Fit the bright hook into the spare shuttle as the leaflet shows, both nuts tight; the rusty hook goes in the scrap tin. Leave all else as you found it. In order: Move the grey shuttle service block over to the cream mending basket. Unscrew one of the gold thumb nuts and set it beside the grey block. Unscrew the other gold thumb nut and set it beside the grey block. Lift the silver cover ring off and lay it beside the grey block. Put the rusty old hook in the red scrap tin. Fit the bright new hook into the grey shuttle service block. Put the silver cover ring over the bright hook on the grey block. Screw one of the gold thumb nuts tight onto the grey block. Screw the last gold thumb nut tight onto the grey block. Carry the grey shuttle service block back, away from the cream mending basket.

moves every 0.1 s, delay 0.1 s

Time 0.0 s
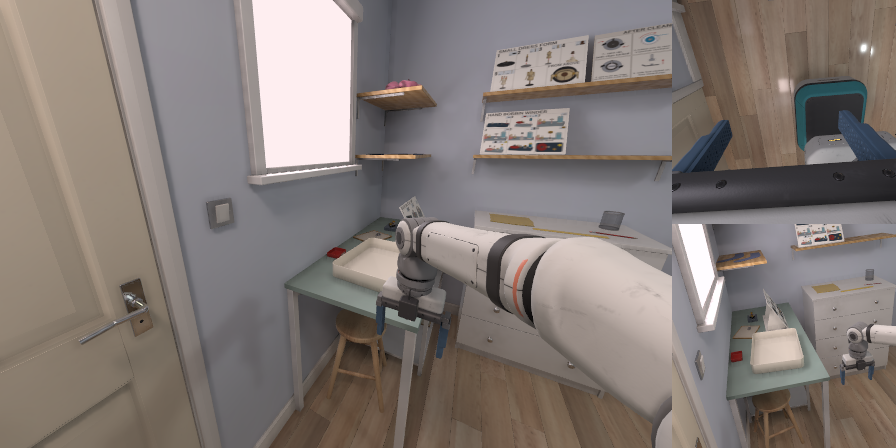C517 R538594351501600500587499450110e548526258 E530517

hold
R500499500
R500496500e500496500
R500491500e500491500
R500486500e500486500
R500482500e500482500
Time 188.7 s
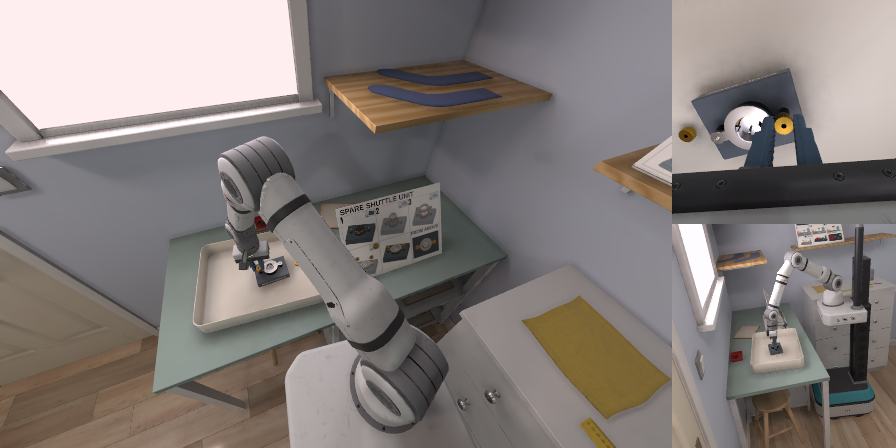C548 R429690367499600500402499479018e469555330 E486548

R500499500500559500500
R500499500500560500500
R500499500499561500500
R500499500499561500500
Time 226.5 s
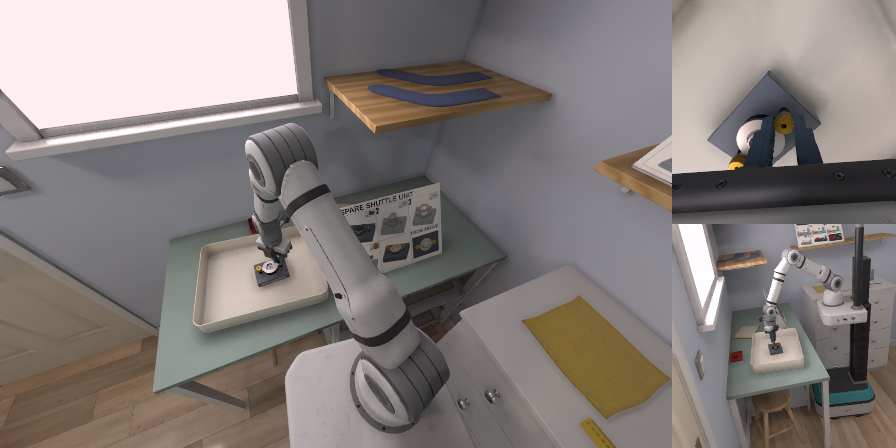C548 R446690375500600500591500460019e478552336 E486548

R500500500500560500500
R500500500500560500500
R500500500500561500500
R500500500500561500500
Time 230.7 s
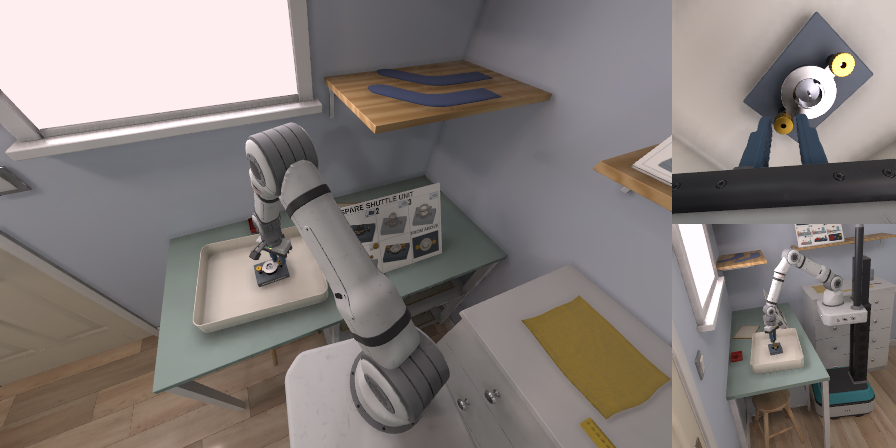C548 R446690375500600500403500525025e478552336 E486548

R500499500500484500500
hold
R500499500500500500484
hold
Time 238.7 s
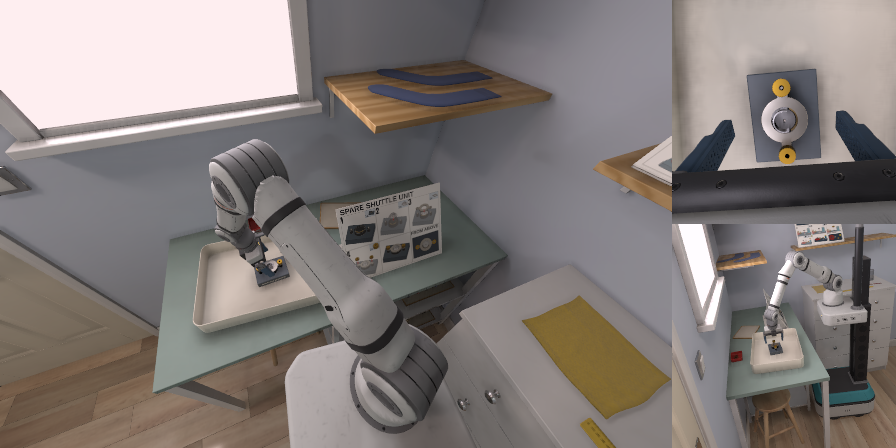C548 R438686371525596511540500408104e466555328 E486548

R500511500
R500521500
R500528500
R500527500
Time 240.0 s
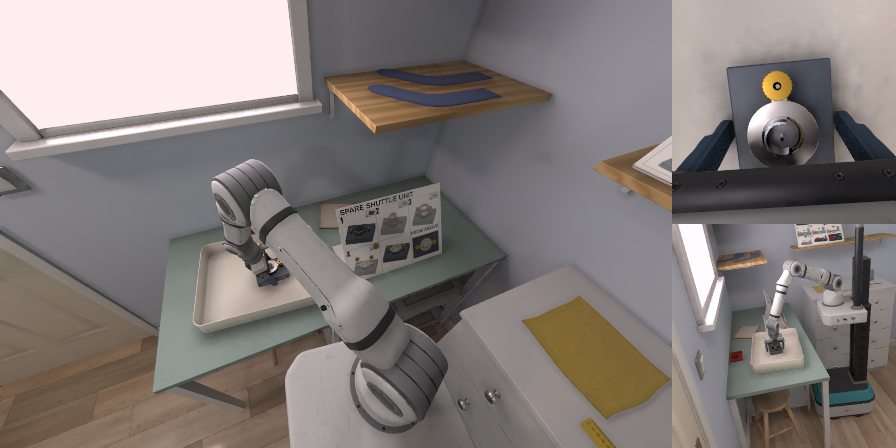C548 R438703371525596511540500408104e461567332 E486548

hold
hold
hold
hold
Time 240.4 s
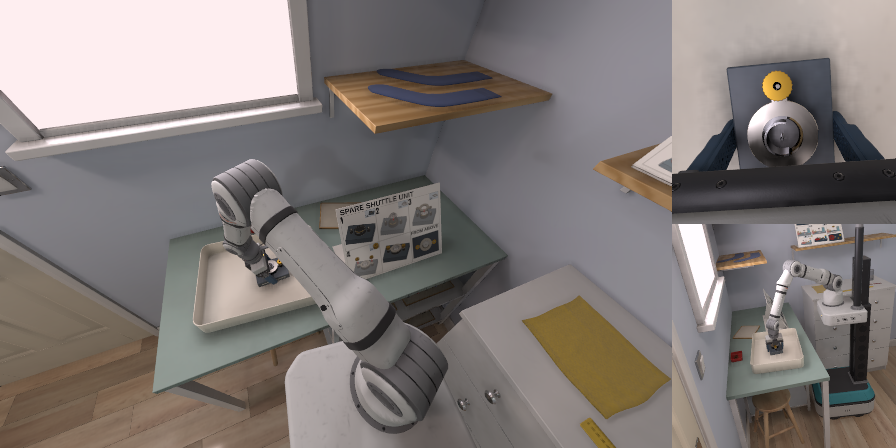C548 R438703371525596511540500408090e461567332 E486548

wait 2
R500497500
R500495500
R500491500
R500486500
R500481500
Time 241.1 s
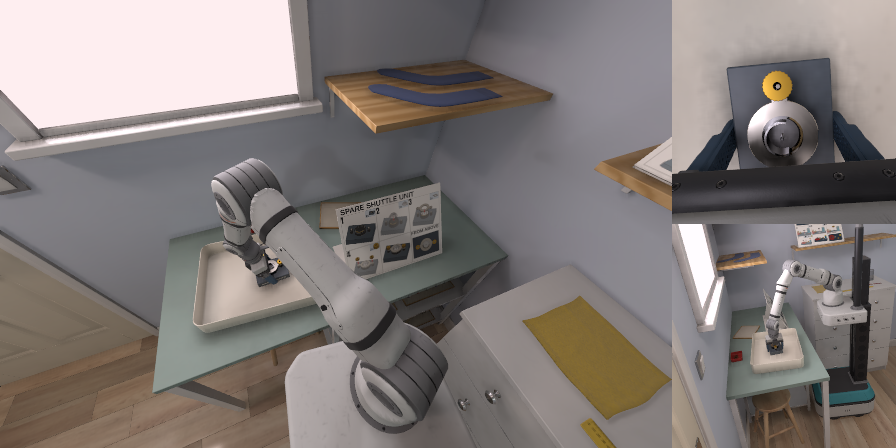C548 R439702370525596510540500408090e462566332 E486548

R499477499
R500479499
R499476498
R499480499
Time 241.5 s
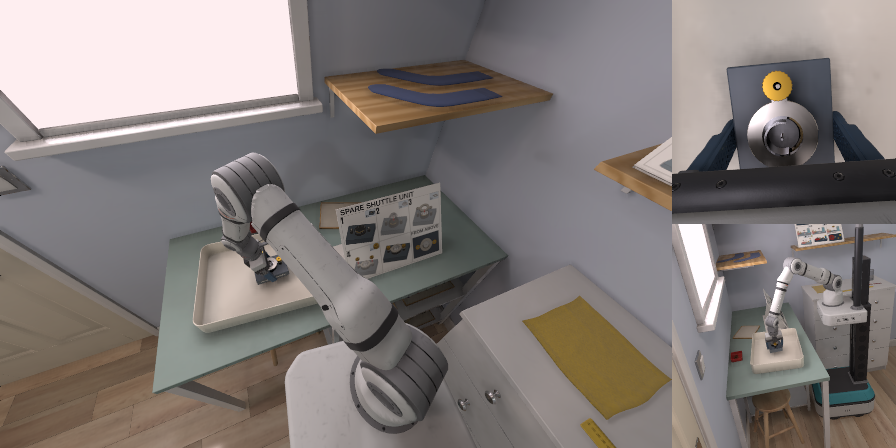C548 R439697371525596510540500408090e463563331 E486548

hold
hold
hold
hold
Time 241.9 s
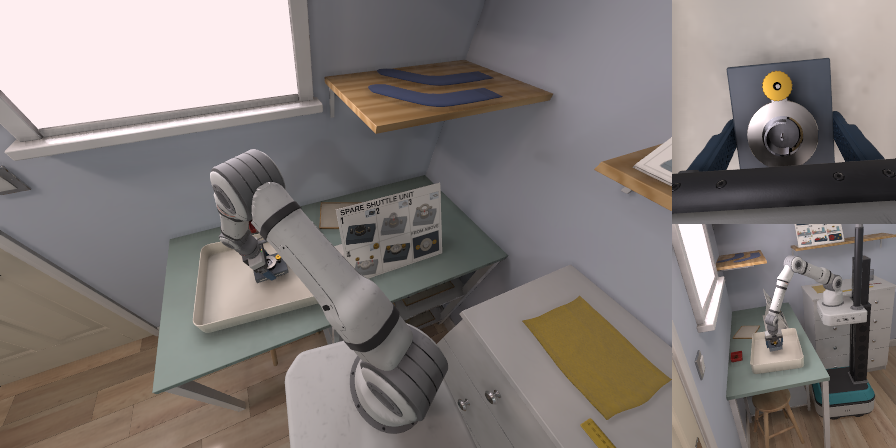C548 R438695370525596510540499408090e464561330 E486548

hold
hold
R500491499
R501491498
hold
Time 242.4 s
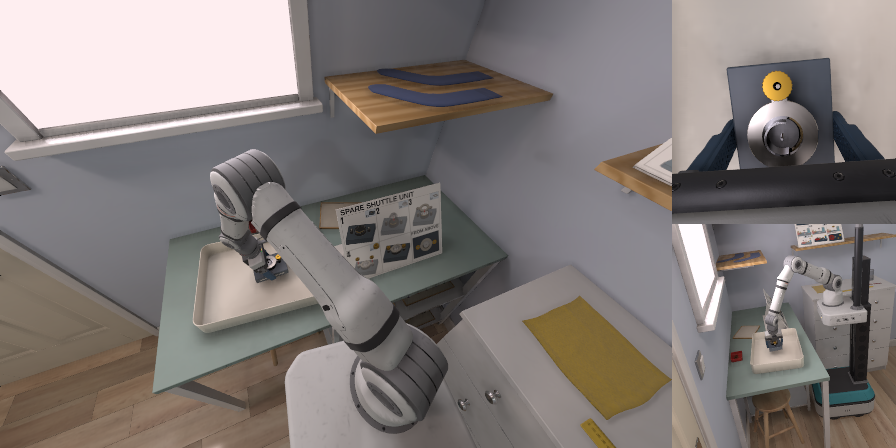C548 R438695371525596510540500408090e464561330 E486548

hold
hold
R502487502
R505482506
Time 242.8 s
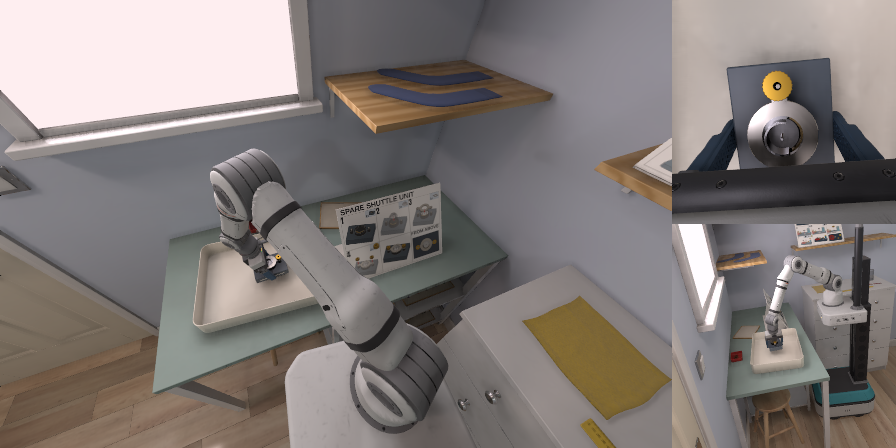C548 R438695370525596510540500408090e464560330 E486548

R509475511
R512472514
R516469520
R519468526
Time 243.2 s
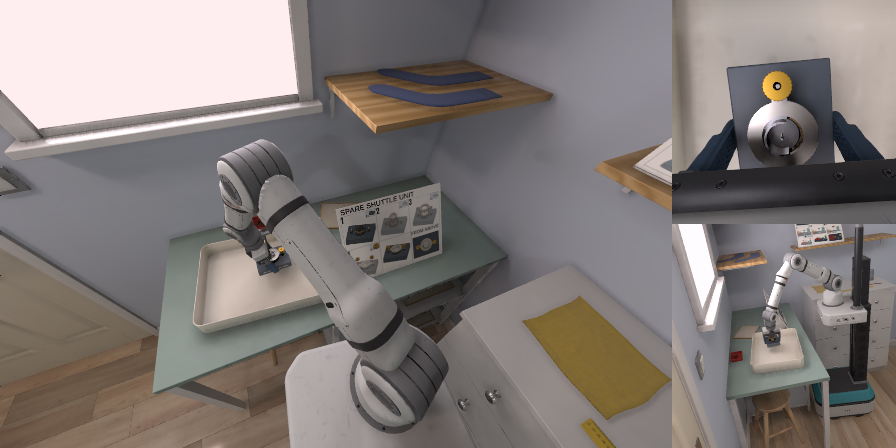C548 R442688376525596510540500408090e468557330 E486548

R522471530
R523474533
R525479534
R526482535
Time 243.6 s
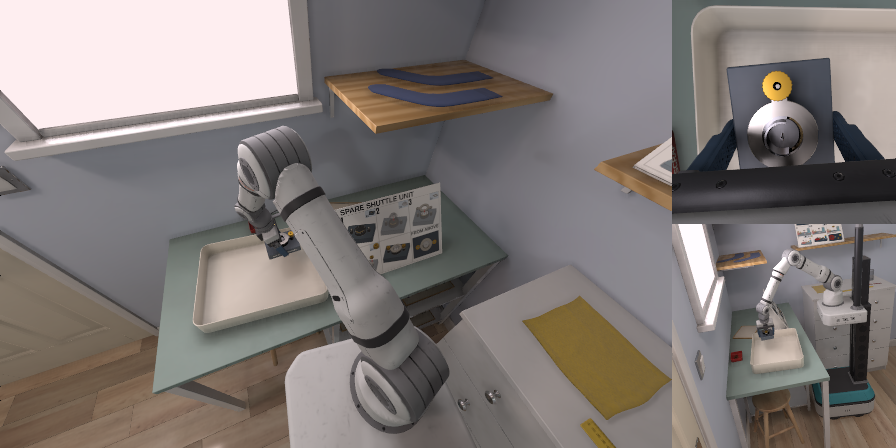C548 R451679388525596510540499408090e476553334 E486548

R526486535
R526489535
R525489536
R526489536
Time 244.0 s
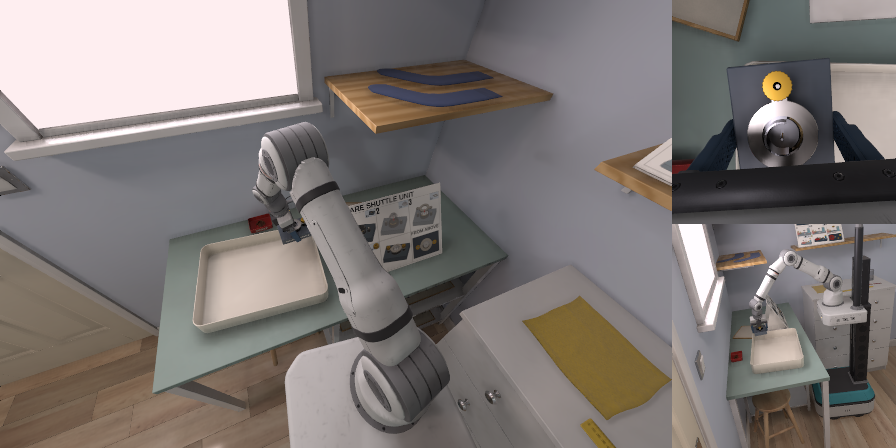C548 R461677403525596510540499408090e483554341 E486548

R525489536
R526490535
R525491535
R525492536
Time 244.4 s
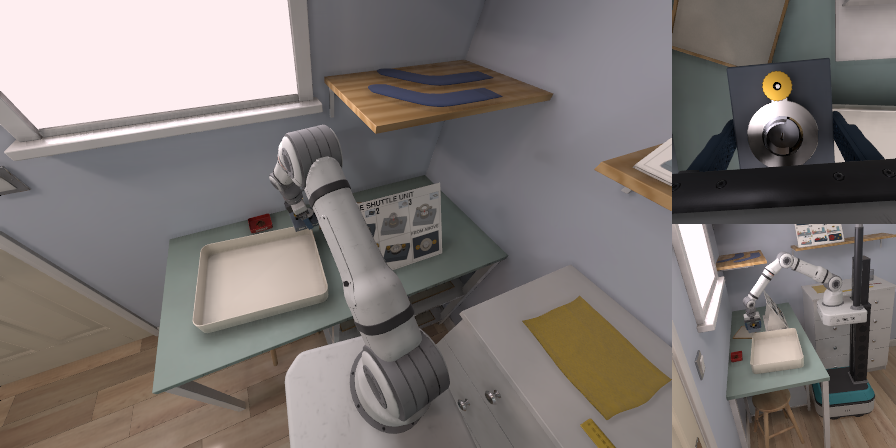C548 R472677418525596510540499408090e489558348 E486548

R525494535
R526496535
R525499535
R525501535
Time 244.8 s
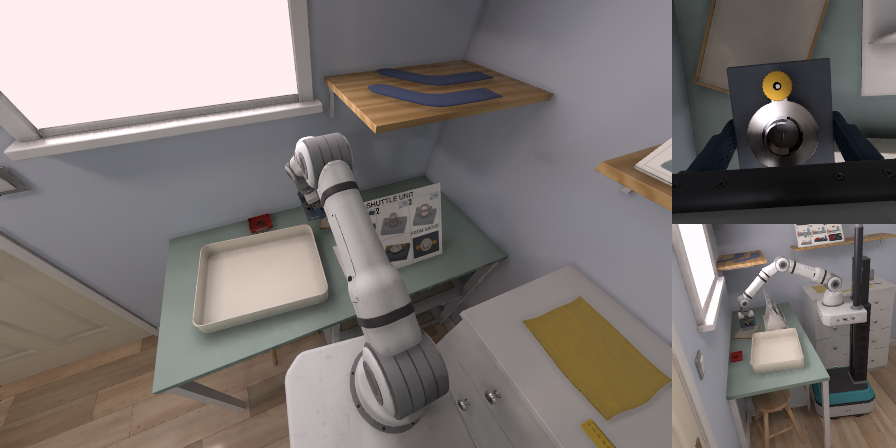C548 R482678433525596510539499408090e495565355 E486548

R524504534
R524506533
R525507532
R527507530
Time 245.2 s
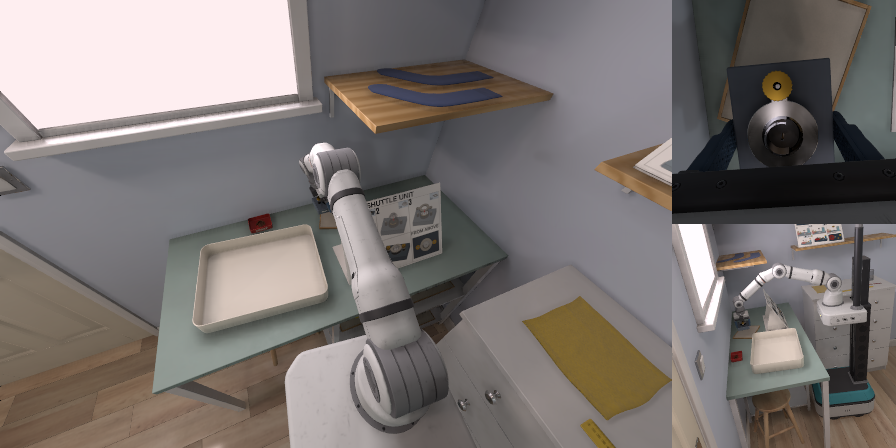C548 R492683447525596510539499408090e501578363 E486548

R531506527
R534504523
R538501519
R540499514
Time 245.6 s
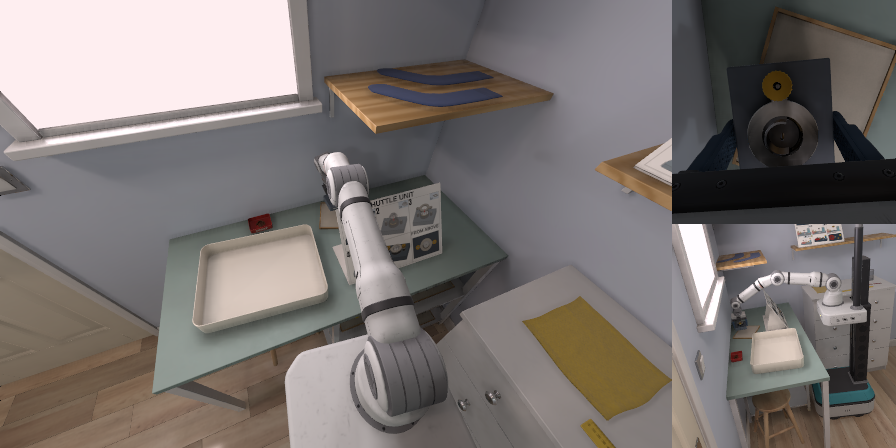C548 R505690458525596510539499408090e507592368 E486548

R542496510
R543494506
R544492503
R545492499
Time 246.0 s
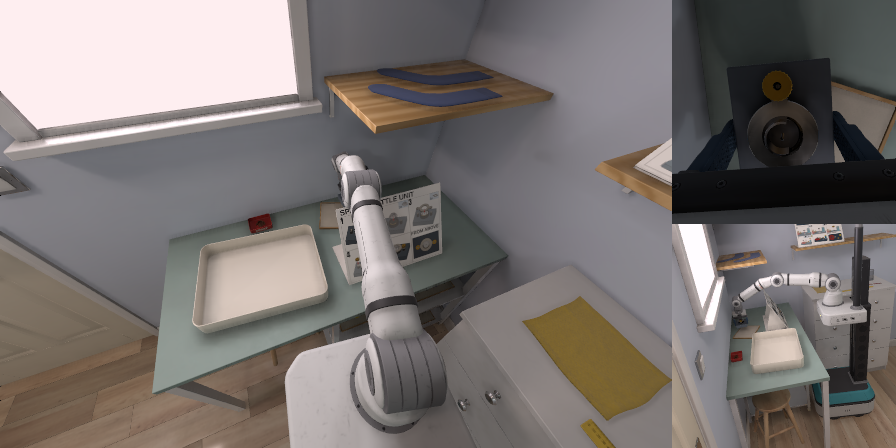C548 R522692463525596510539499408090e516598371 E486548

R545491498
R545489498
R544490497
R544491497
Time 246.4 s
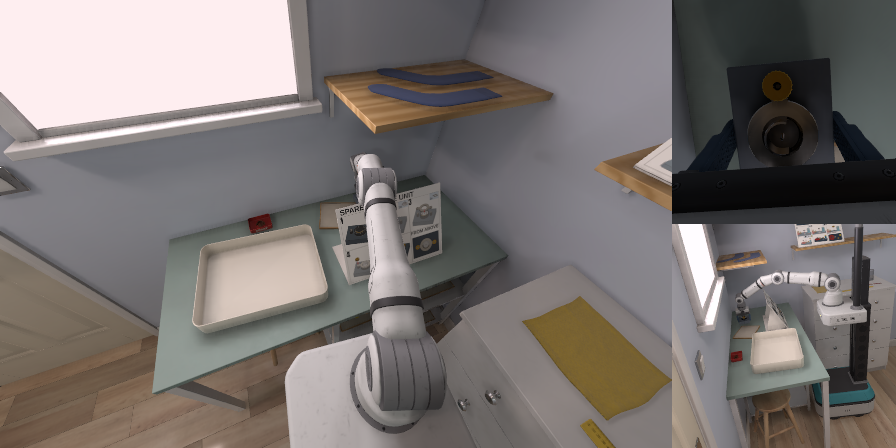C548 R540692463525596510540499408090e526596372 E486548

R542492496
R540492495
R536493494
R533494493
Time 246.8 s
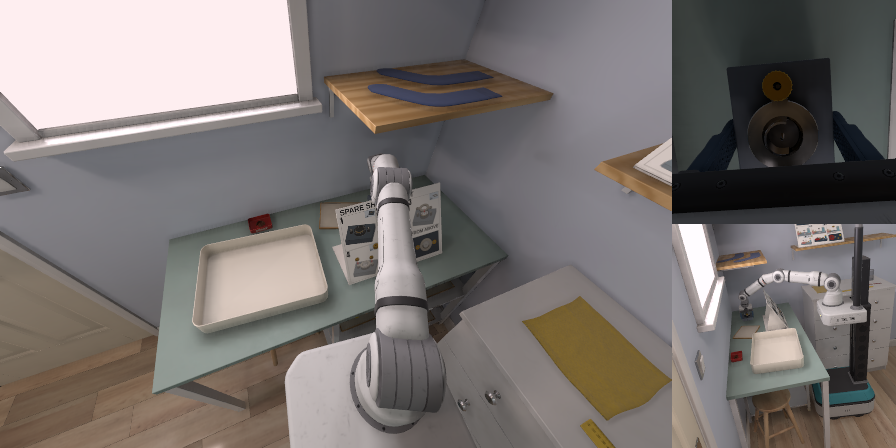C548 R557693462525596510539499408090e535596371 E486548

R530497490
R528498488
R522499489
R515501492
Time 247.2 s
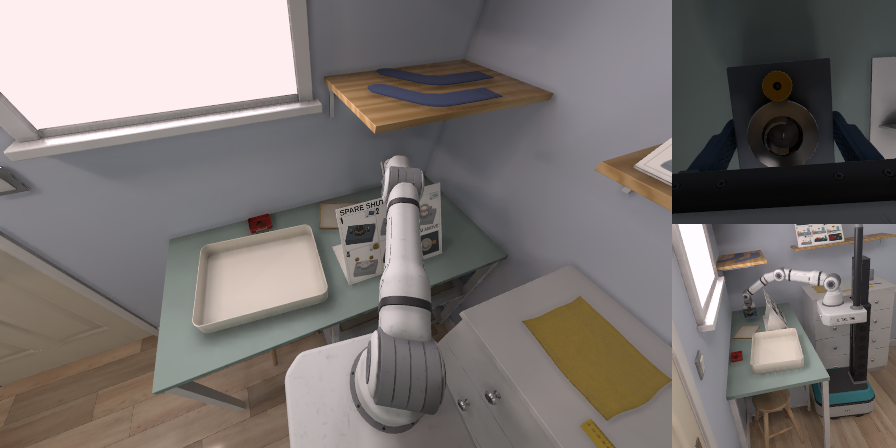C548 R570696459525596510539500408090e544594370 E486548

R507503495
R503502497
hold
R499492498
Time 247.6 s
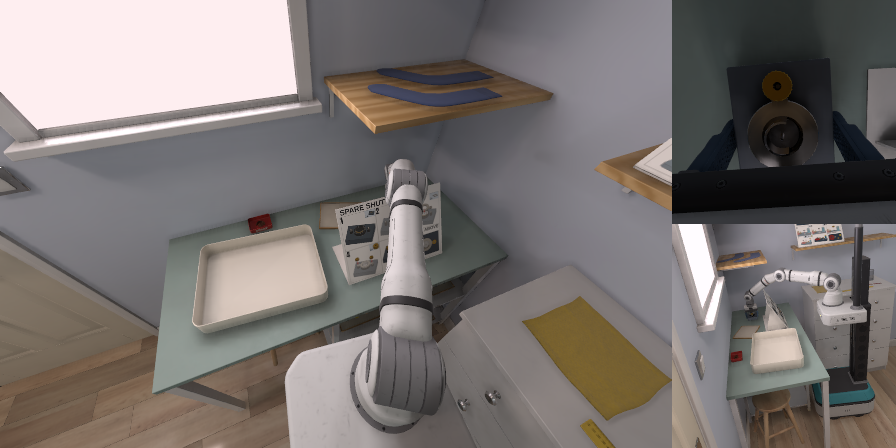C548 R573700457525596510539499408090e545597370 E486548

hold
hold
hold
R499490499
R499491499
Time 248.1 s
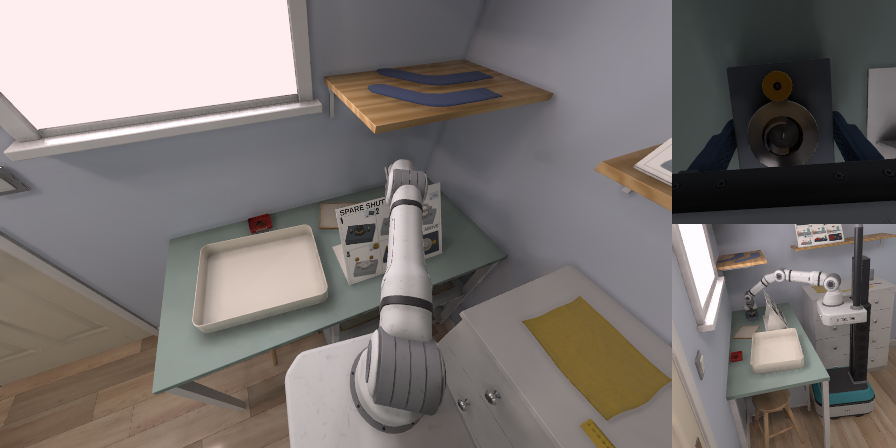C548 R573700457525596510539499408090e545597370 E486548

R499495499
R499500498
R499501498
R499500499
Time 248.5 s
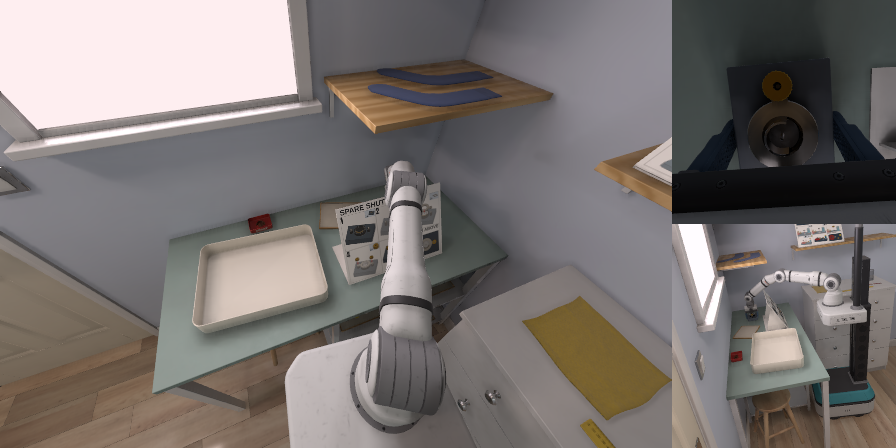C548 R573702457525596510539499408090e545598371 E486548

R499497499
R499496499
R499495498
R499495498
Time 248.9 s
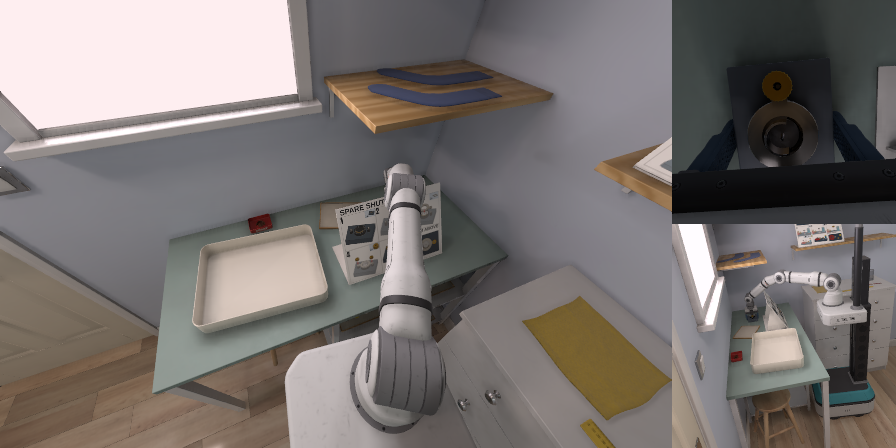C548 R573704458525596510539500408090e545600371 E486548

R499496498
hold
hold
R499492499
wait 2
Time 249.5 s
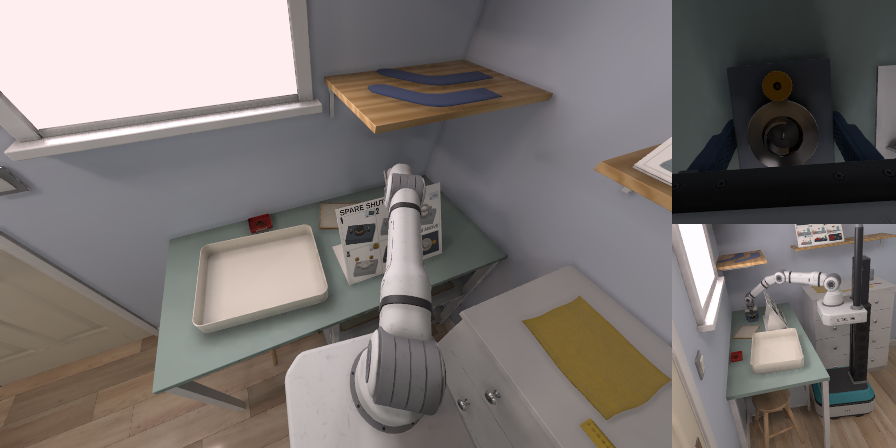C548 R572704458526596510539500408090e545600371 E486548

hold
R500499499500500500514
hold
hold
hold
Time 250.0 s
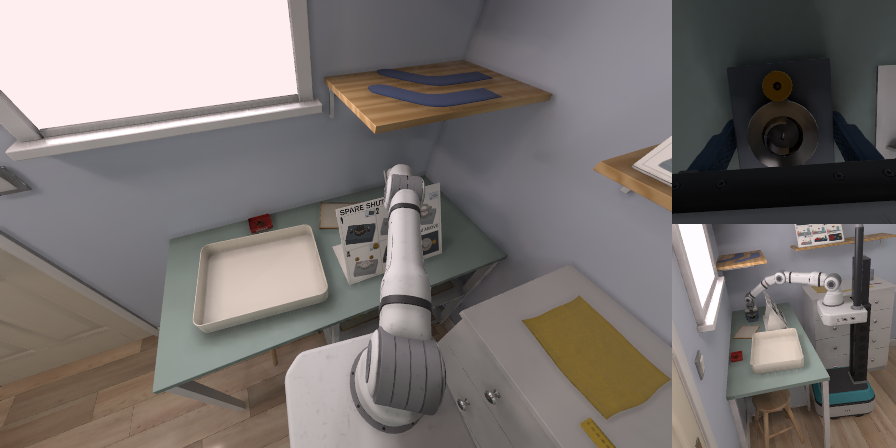C548 R573704459526596511539500408094e545601372 E486548

R500502497
hold
R500499499
R500495499
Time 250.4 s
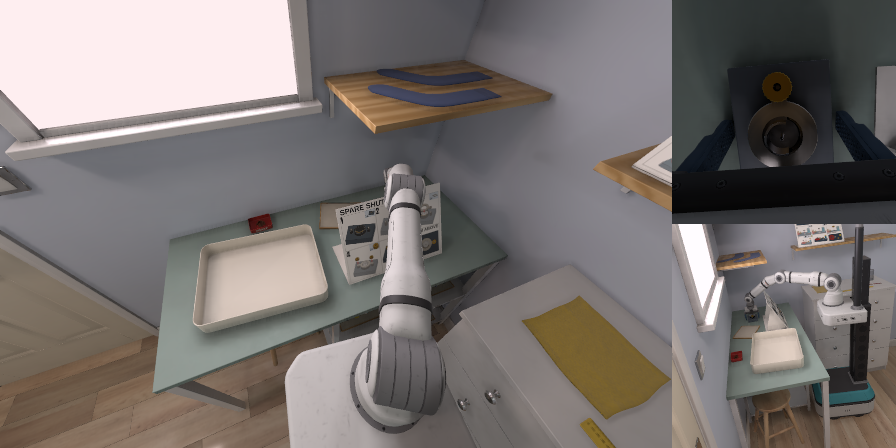C548 R573704458526596511539500408104e545601372 E486548

R500488499
R500478499
R498470500
R494466501
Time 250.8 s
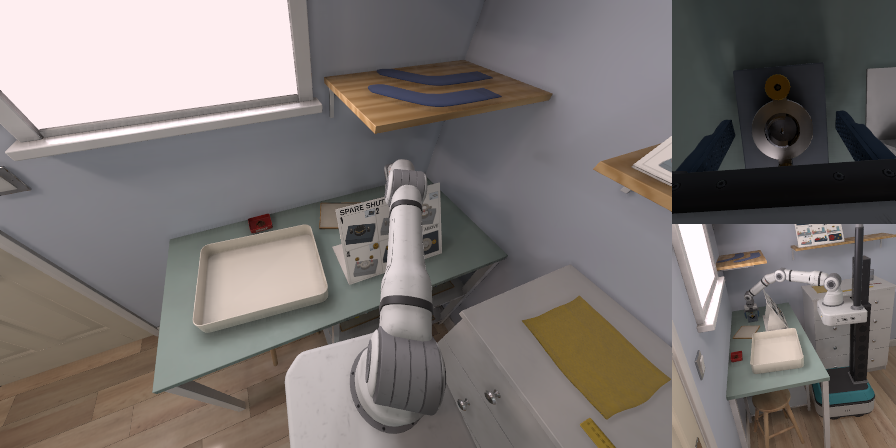C548 R573698458526596511539500408104e545597371 E486548

R485471503
R471480506
R460491508
R454496510
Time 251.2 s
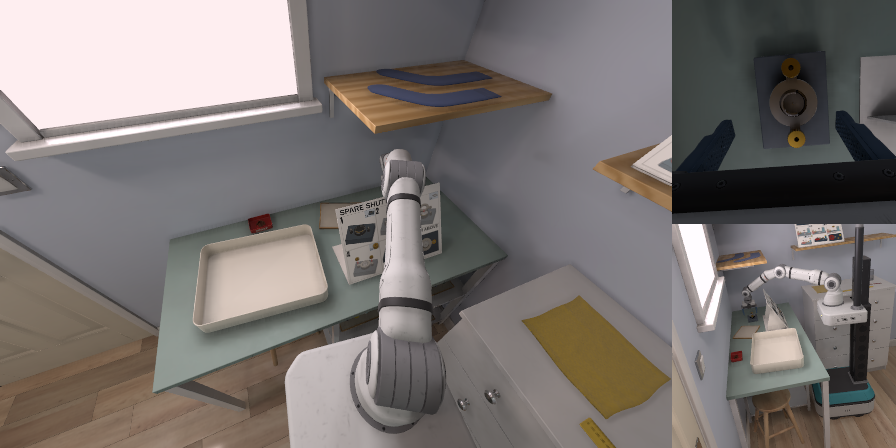C548 R564688460526596511539500408104e542589370 E486548

R454499509
R454498507
R454498505
R453497503
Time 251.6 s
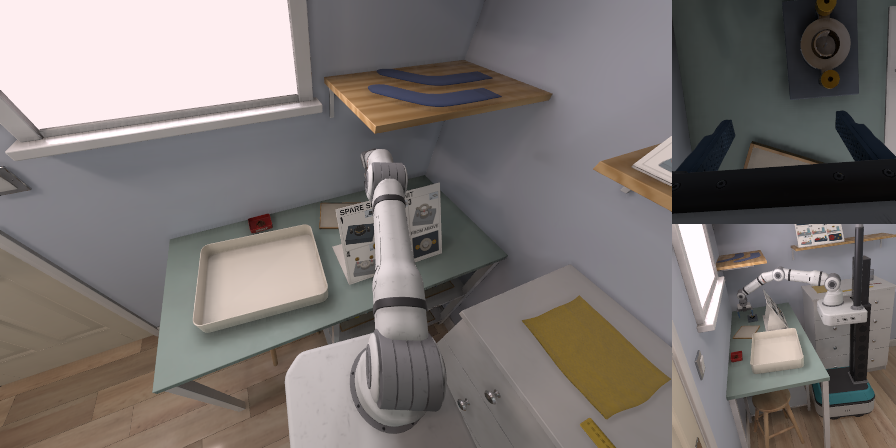C548 R546687463526596510539499408104e532591372 E486548

R453497501
R454497499
R455497497
R457496497
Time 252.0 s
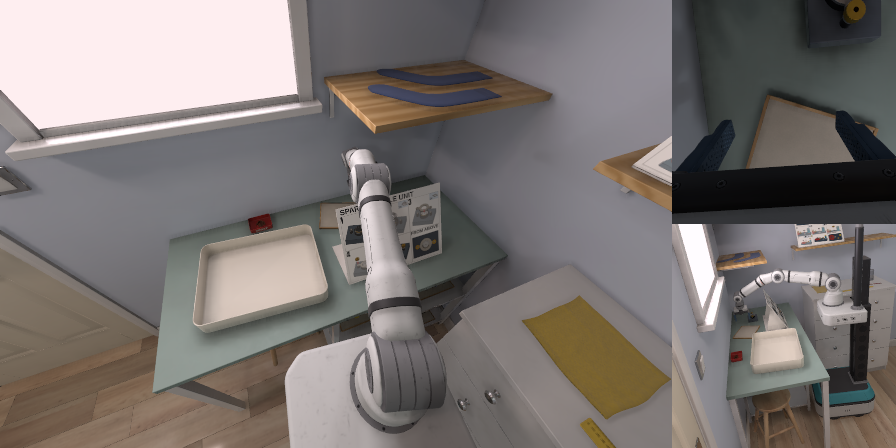C548 R525686463526596510539499408104e519592371 E486548

R462496498
R472497498
R483499499500500501500
R492499499
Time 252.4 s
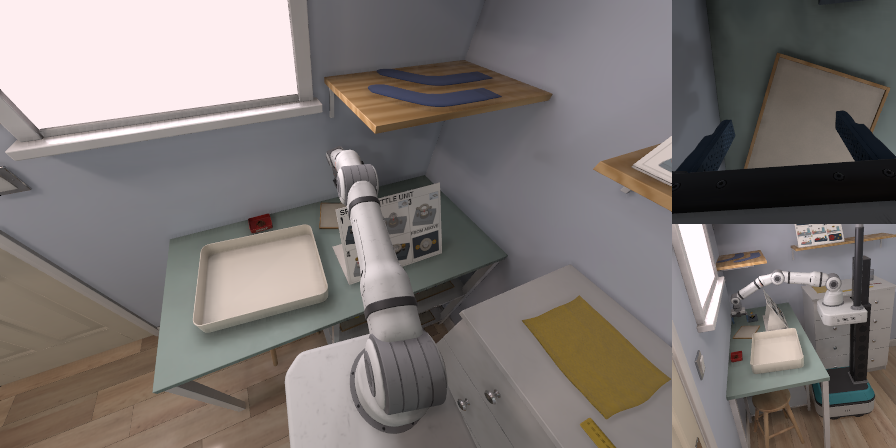C548 R514685462526596511539500408104e514593371 E486548

hold
hold
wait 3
R500500501
hold
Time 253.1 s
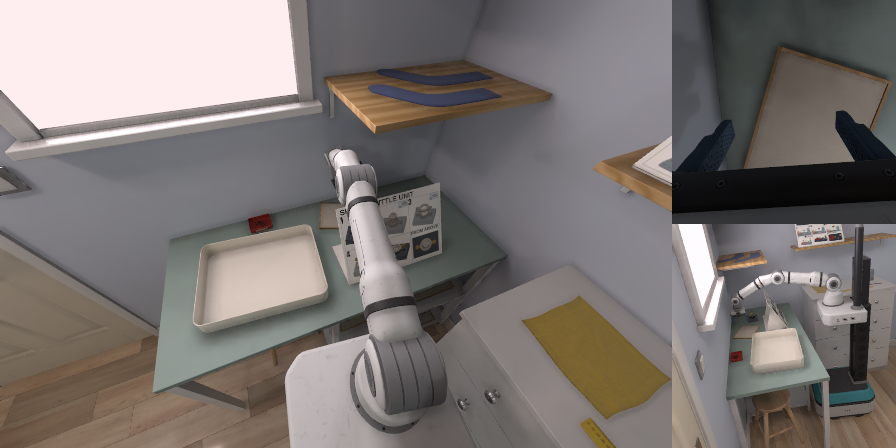C548 R512685462525596511539500408104e513593371 E486548

hold
hold
hold
R500500500
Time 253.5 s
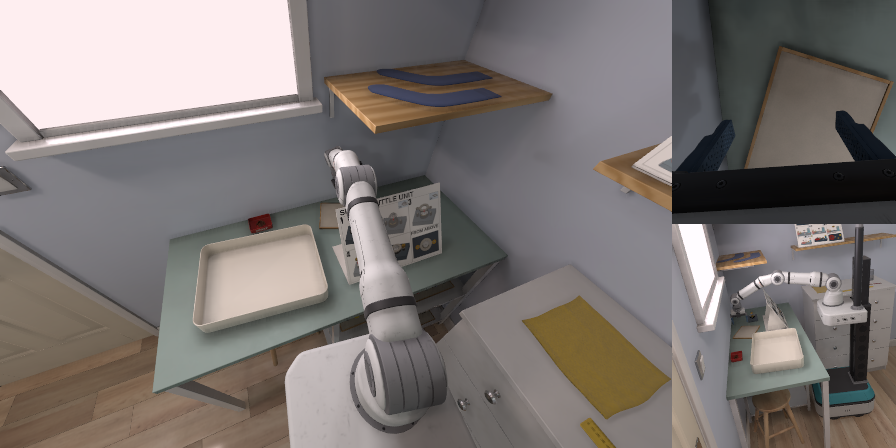C548 R512685462525596511539500408104e513593371 E486548

hold
hold
hold
hold
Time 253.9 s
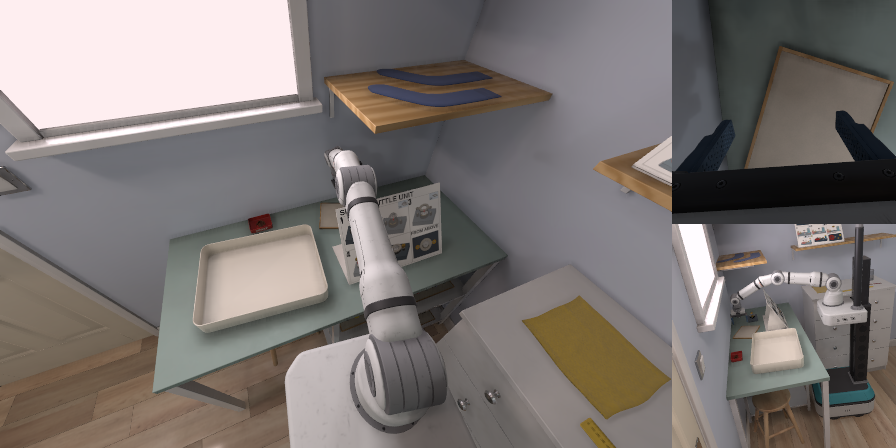C548 R512685462525596511539500408104e513593371 E486548

hold
hold
hold
hold
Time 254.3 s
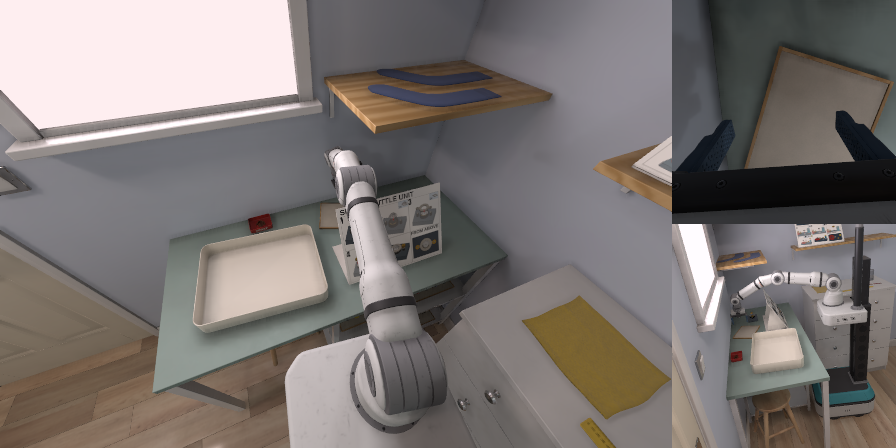C548 R512685462525596511539500408104e513593371 E486548

done
